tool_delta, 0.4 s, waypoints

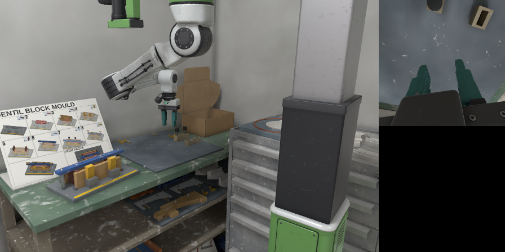R -98 389 1450, 0 100 -1, 94 0 -33, 40. Base. Camera 515, 0 27 96, 100 0 0

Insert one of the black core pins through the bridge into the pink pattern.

R627533514500501491500 B500500500
